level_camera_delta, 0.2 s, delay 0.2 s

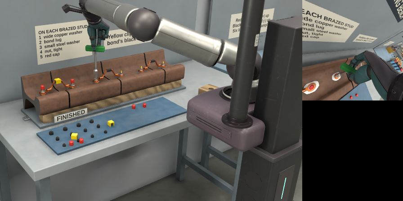R -210 493 1604, 0 100 0, 15 0 99, 14, tips 15 32 124, 24 61 125, 7 62 125, -10 43 56, -22 42 51. Base. Camera 1539, 2 41 91, 100 -4 0

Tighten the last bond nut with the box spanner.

R500496498499410500486t503529488i498486495m498486494r500500500l500500500 B500500500
